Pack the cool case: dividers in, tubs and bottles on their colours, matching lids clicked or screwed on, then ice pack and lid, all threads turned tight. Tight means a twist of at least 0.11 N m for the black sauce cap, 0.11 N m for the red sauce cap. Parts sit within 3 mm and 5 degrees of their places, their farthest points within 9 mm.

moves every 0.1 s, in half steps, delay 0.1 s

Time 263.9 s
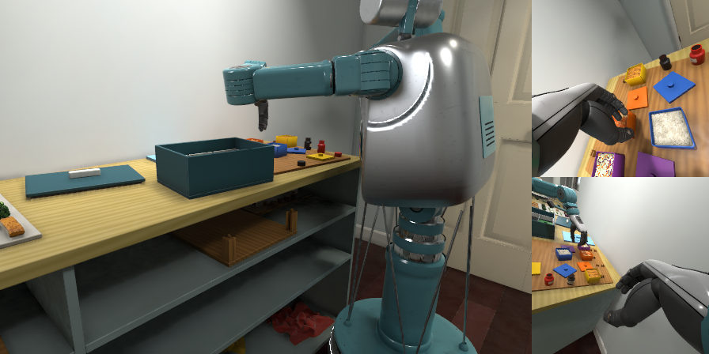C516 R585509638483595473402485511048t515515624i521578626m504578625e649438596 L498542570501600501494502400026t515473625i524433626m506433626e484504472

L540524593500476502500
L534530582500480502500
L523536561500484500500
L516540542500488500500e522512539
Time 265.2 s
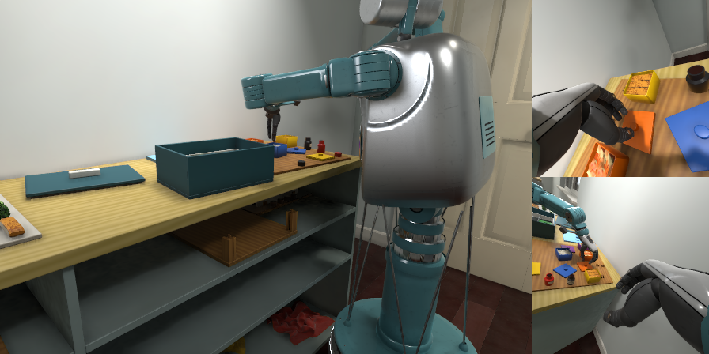C516 R585509638483595473402485511048t515515624i521578626m504578625e649439596 L508554592500600501513501401026t515473625i524433626m506432626e494508497

L500536500
L500528500t500495500i500504500m500504500
L500520500t500493500i500506500m500506500
L500512500t500493500i500506500m500506500
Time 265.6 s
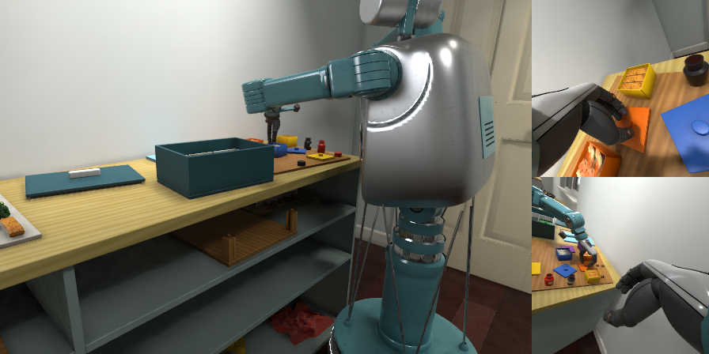C516 R585509638483595472402485511048t515515624i521578626m504578625e649439596 L508560592500600501513501401024t515472625i524433626m506433626e495511496

L500506500t500494500i500507500m500506500
Lt500494499i500507499m500506499
Lt500492499i500502499m500501499
Lt500495499
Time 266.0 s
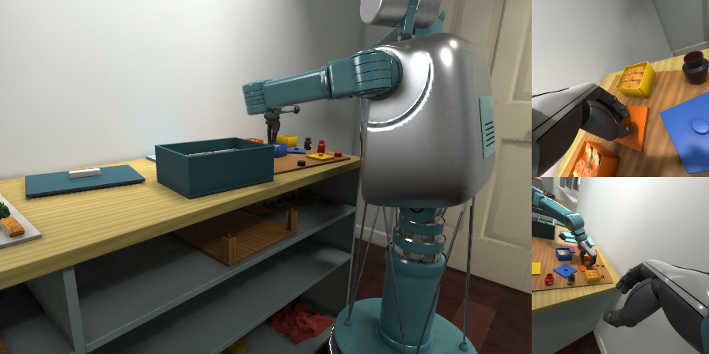C516 R585509638482595473402485511048t515515624i521578626m504578625e649439596 L508561592500600502513502401011t515466625i524441626m506440626e495512497

Lt501494498i499504499m500503499
L500502500t501491497i498509498m500508498
L500488500t501487495i498510497m500509496
L500468498
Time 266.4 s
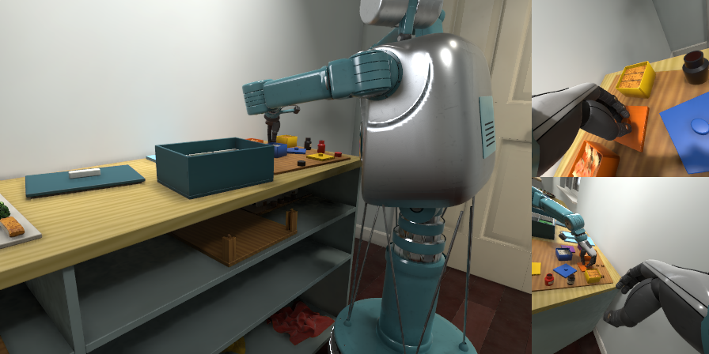C516 R585509638483595473402485511048t515515624i521578626m504578625e649439596 L508561592500600501513501401009t515464625i524441626m506440626e495512497

L500438500t502486495m500507497
L496420499i499507498m500506498e492454499
L474416486500502500500
L447424472500504500500
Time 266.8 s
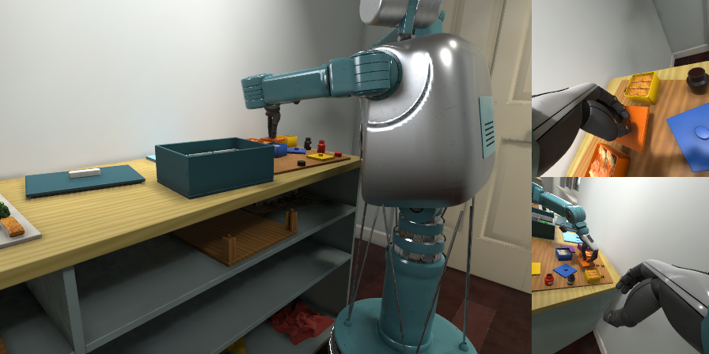C516 R585509638482595473402485511048t515515624i521578626m504578625e649439596 L507550592500600502513502401008t515465624i524442626m507441625e494506497

L430444462500506500500
L425466461500506500500
L434490465500504500500
L447506472500504500500
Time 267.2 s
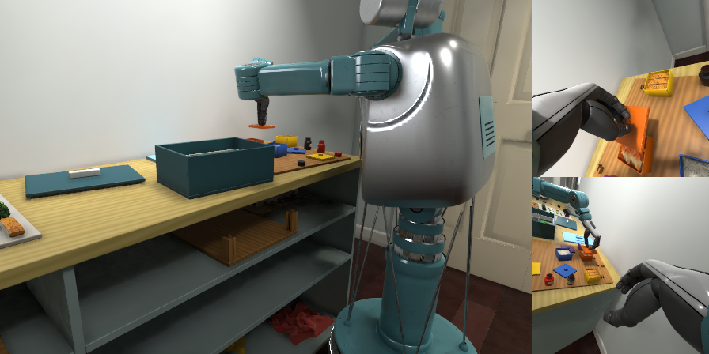C516 R585509638482595473402485511048t515515624i521578626m504578625e649439596 L496539586500600502510502400008t515464624i525442626m507441626e490501489

L467516483
L485520492
L496514499
hold
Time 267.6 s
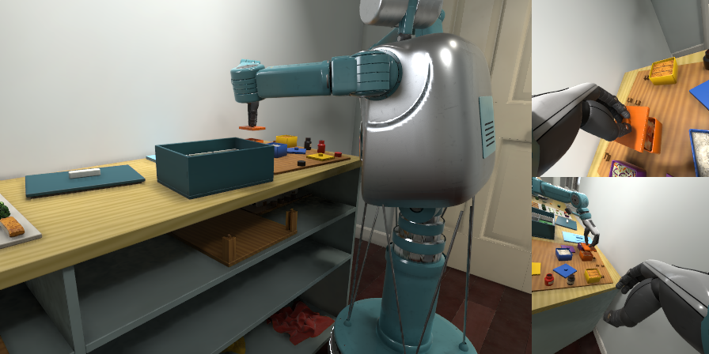C516 R585509638482595472402485511048t515515624i521578626m504578625e649439596 L487540581500600502507502400008t515464624i525442626m507441626e488503485

hold
hold
L502522500
L502542498500500498500e501514496
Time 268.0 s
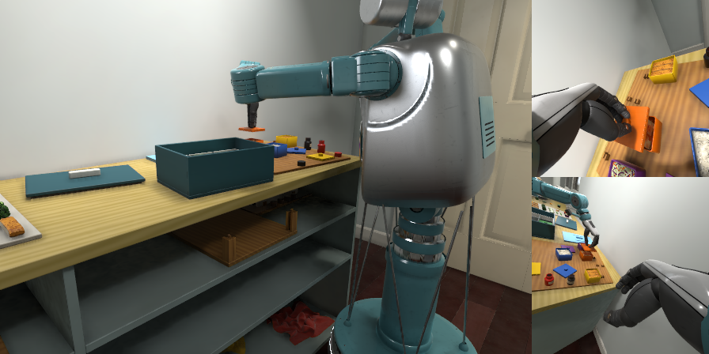C516 R585509638482595473402485511048t515515624i521578626m504578625e649439596 L487541581500600502508502400008t515464624i525442626m507441626e488503485

L500544498
L498530500
L500524500
L500516500
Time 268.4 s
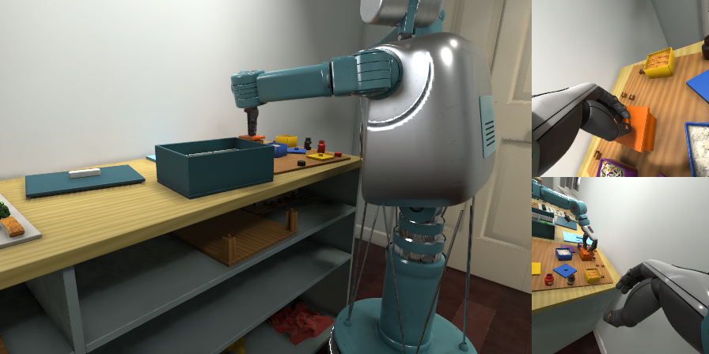C516 R585509638482595473402485511048t515515624i521578626m504578625e649438596 L487549581501600502508502400008t515464624i525442626m507441626e488506484

L500510500
L500510500t502487496m499507497
L500516500
L500520500
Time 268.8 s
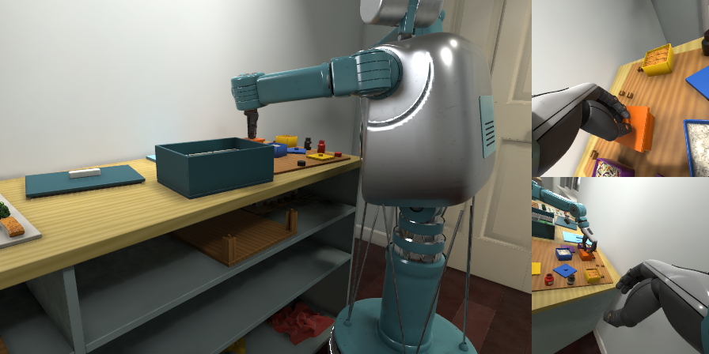C516 R585509638482595473402485511048t515515624i521578626m504578625e649438596 L487552581501600502508502400008t515464624i525443626m506442625e489508484

L500528500
L500534500
L500536498
L500534498
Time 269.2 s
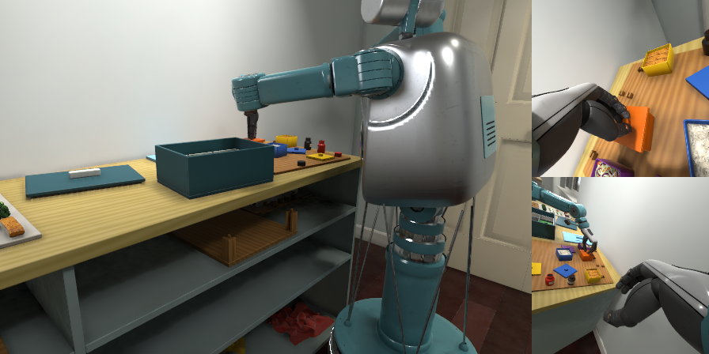C516 R586509638482595473402485511048t515515624i521578626m504578625e649438596 L487552581500600503508503400007t515465624i525443626m506442625e489508484

L500522498
L500508498
L500494500
L500480500
L500468500t501486495
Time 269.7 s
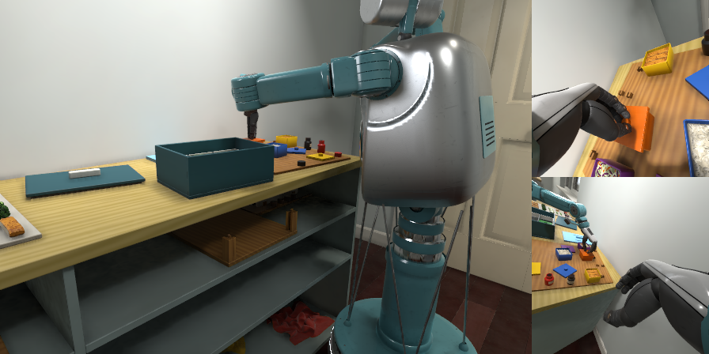C516 R585509638483595472402485511048t515515624i521578626m504578625e649439596 L487552581501600501508501400007t515465624i525443626m506442625e489508485

L500464498
L500472500
L500478500
hold
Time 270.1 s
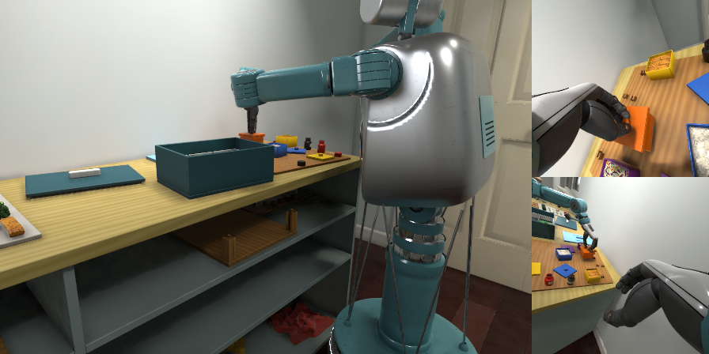C516 R585509638483595473402485511048t515515624i521578626m504578625e649438596 L487546581501600502508502400007t515464624i525443626m506442625e488506485

L500496500
hold
hold
L499486492
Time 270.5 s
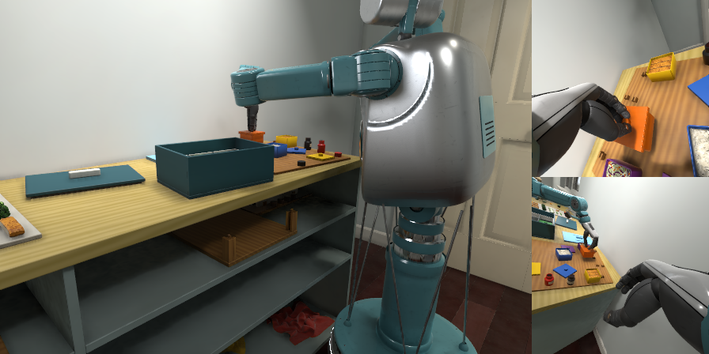C516 R585509638483595473402485511048t515515624i521578626m504578625e649438596 L487544581501600502508502400007t515464624i525443626m506442625e488505485

L495470481
L490454461500502500500e484474464
L487450441
L482454420500504500500
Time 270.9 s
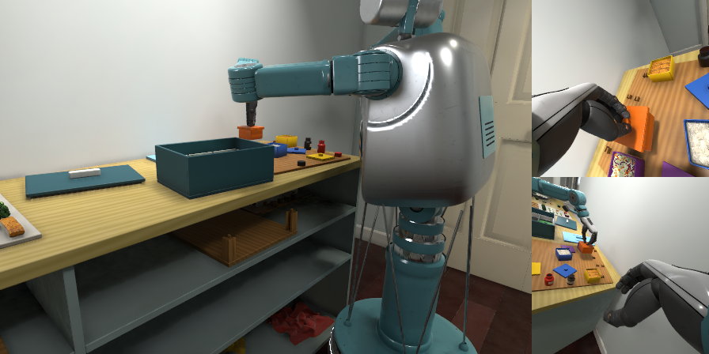C516 R585509638482595472402485511048t515515624i521578626m504578625e649438596 L485538575500600502507502400007t515464624i525443626m506442625e487502481

L478460404
L476464396500504498500
L476470396500504498500
L476472394498506498500
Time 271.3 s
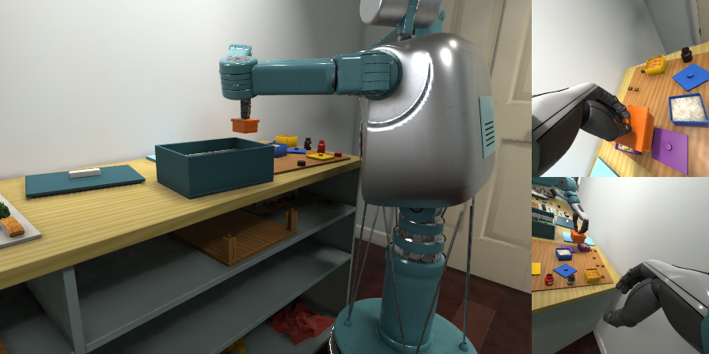C516 R585509638482595472402485511048t515515624i521578626m504578625e649439596 L481530558500600502505502400007t515464624i525443626m506442625e483499463

L474474393e506488408
L474476393500504500500e514488403
L476480392500504500500e520490404
L476484392500504498500
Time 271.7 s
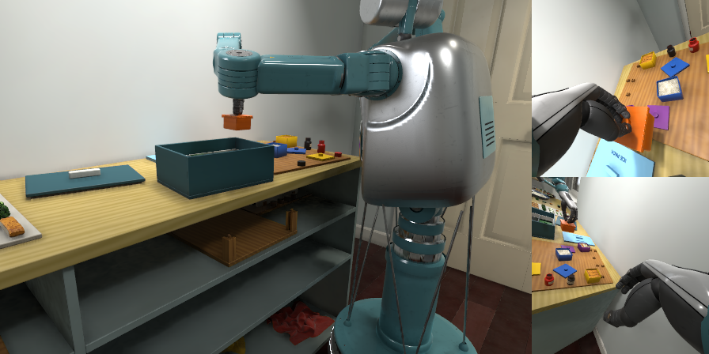C516 R585509638482595472402485511048t515515624i521578626m504578625e649439596 L476525536501600502502502400007t515464624i525443626m506442625e484498443

L474486395500504498500
L474490393498504498500
L476494392498504498500
L476496392500504498500
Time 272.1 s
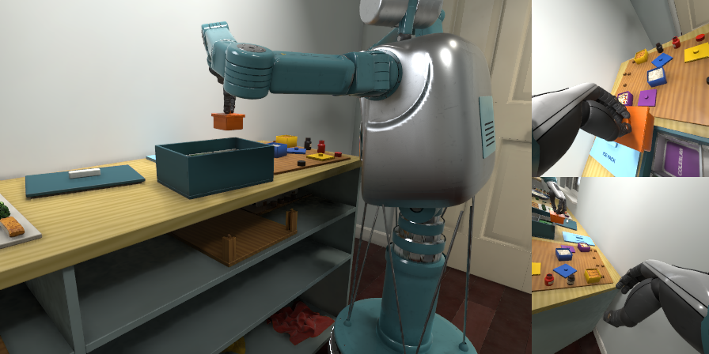C516 R585509638482595472402485511048t515515624i521578626m504578625e649439596 L470522511501600502498502400007t515464624i525443626m506442625e490497425

L474496393500504500500
L474496391500504500500
L474496391498504500500
L476496392498504498500
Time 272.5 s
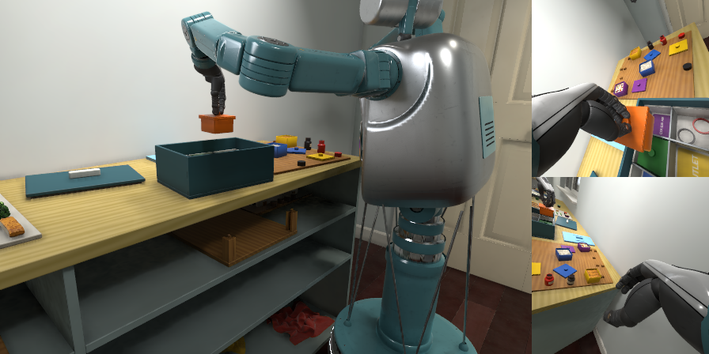C516 R585509638482595472402485511048t515515624i521578626m504578625e649439596 L465521488502600503495503400007t515464624i525443626m506442625e499495411

L476498394500504498500
L477502400500504500500
L478506410498504500500
L483512428498504500500
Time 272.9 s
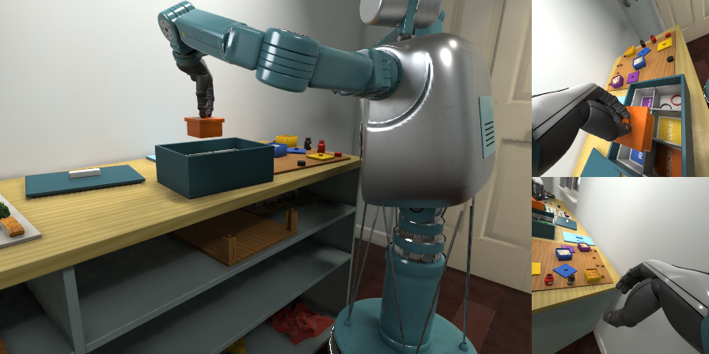C516 R585509638482595472402485511048t515515624i521578626m504578625e649439596 L459521467502600503493503400007t515464624i525443626m506442625e507493402

L488520445
L493522465
L495520482
L497512494
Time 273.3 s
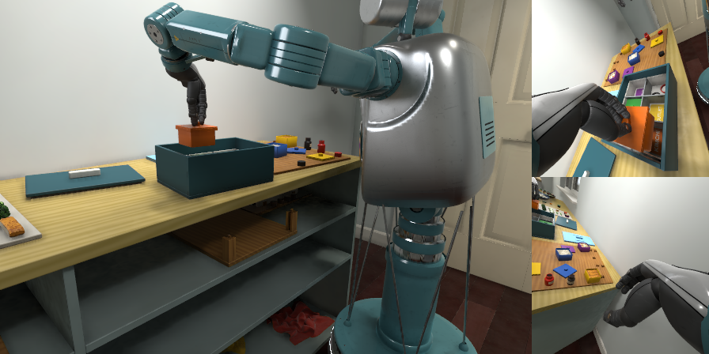C516 R585509638482595473402485511048t515515624i521578626m504578625e649439596 L457525456502600502491503400007t515464624i525443626m506442625e511492399

hold
hold
hold
L500520502502502498500
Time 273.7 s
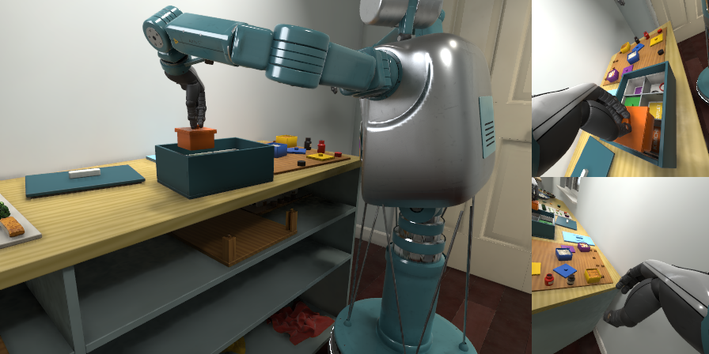C516 R585509638483595473402485511048t515515624i521578626m504578625e649439596 L457526456502600502491502400007t515464624i525443626m506442625e511492399

L500542502
L500554500
L500554500
L500552500
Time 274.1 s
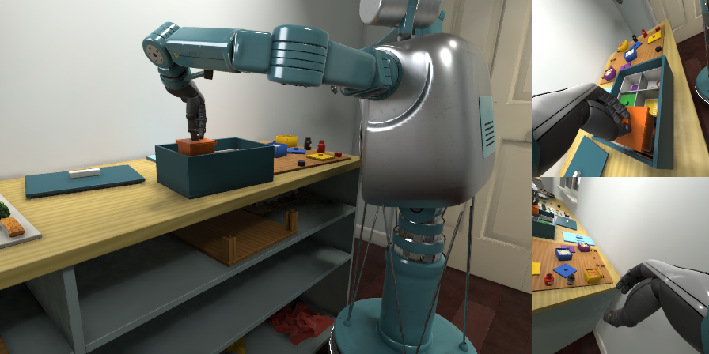C516 R585509638483595473402485511048t515515624i521578626m504578625e649439596 L457533456503600503490503401007t515464624i525443626m506442625e512492398

L500550500
L500546500
L500540500
L500534500
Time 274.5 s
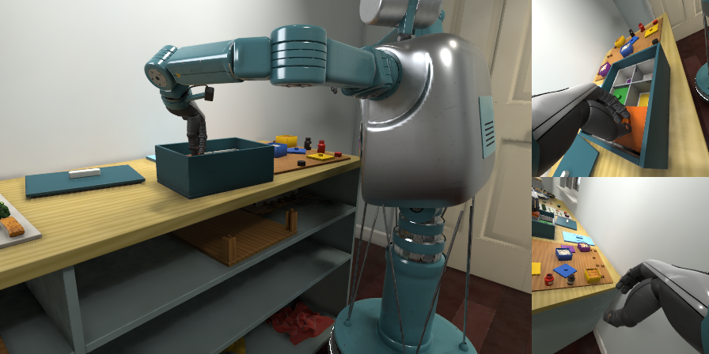C516 R585509638483595473402485511048t515515624i521578626m504578625e649439596 L457544456503600503490503400007t515464624i525443626m506442625e512492398

L500530500
L500524500
L500518502
L500512500
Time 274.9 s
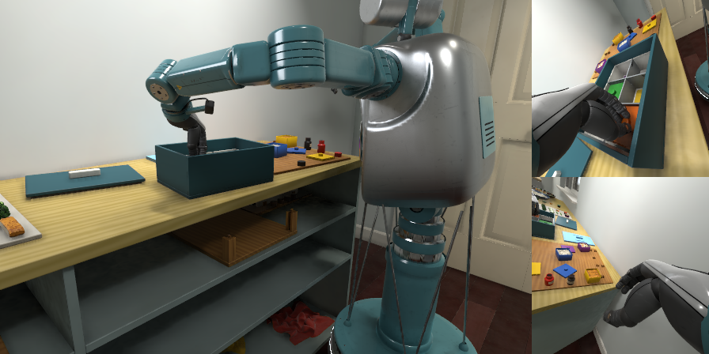C516 R585509638483595473402485511048t515515624i521578626m504578625e649439596 L457551456503600503491503400007t515464624i525443626m506442625e511493399

L500506500
L500504500
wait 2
Lt500493498i499504499m500503499
L500502500t500500501i500501500m500501500
L500500500t500501500i500499500m500499500
Lt500501500i500498500m500498500
L500494498t500502499i500498499m500498499
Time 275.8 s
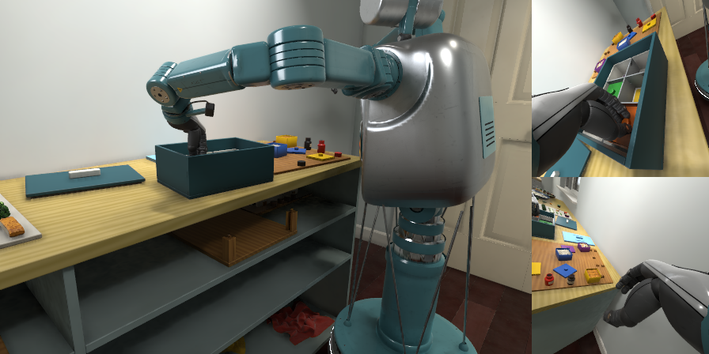C516 R585509638482595472402485511048t515515624i521578626m504578625e649439596 L457552456503600503490503401010t515466625i525442626m506441626e511493399

L500486500t500503500i500497500m500497500
L500472500t500506500i499493500m500494500
L500460500t500502500i499496500m500498500
L500440502t500504500i499495500m500496500e503506495
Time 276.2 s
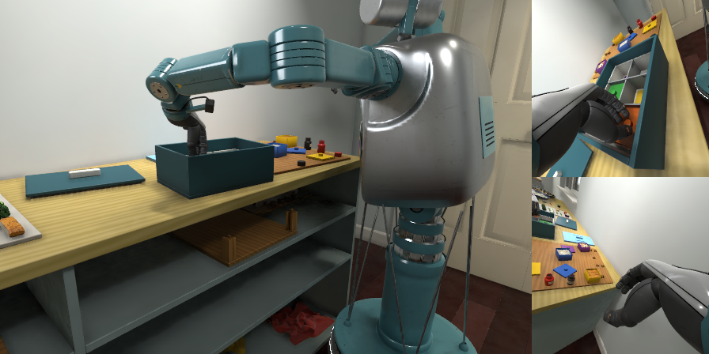C516 R585509638483595472402485511048t515515624i521578626m504578625e649439596 L457550456503600503491503400015t515468624i525439626m506438625e511492399

L506426511500498500500t500503500e504504497
L524436541500496500500
L545458572500494500500
L554478591500492500500
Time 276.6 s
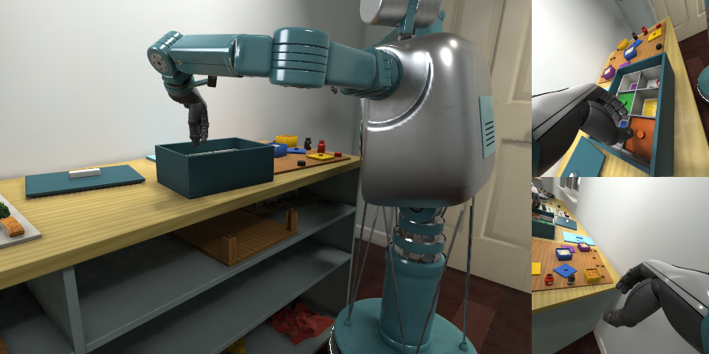C516 R585509638483595473402485511048t515515624i521578626m504578625e649438596 L458537458503600503492503400025t515473624i524433626m506433625e512493398

L557492597500490500500
L557502597502490500500
L557504597502492500500
L559504596500492500500
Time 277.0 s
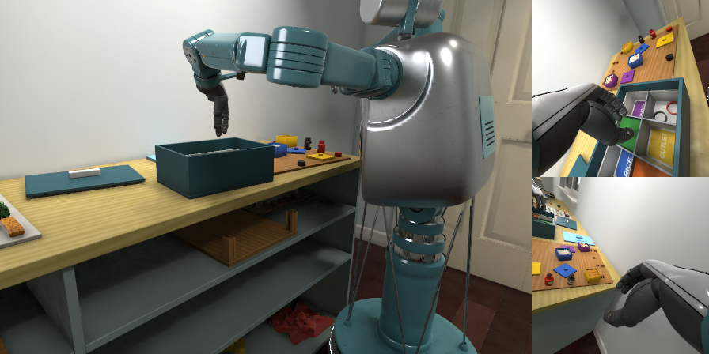C516 R585509638483595473402485511048t515515624i521578626m504578625e649438596 L471533479502600503498503400026t515473624i524432626m506433625e511492399

L559504596500490500500
L559504596502490500500
L557504597502490500500
L557508597500490500500
